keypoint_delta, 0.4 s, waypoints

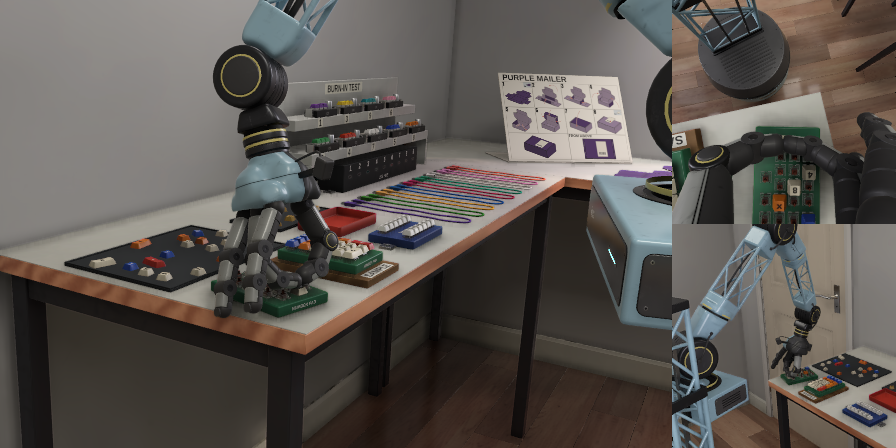R -34 314 930, 27 93 -26, -70 0 -71, 0, tips 0 -11 156, 30 102 173, 0 7 159, -30 103 172. Camera 340, 1 24 97, 100 -4 0

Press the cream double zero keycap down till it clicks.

R462477545505500494472500480t500490502i500521486m500512501r500522485
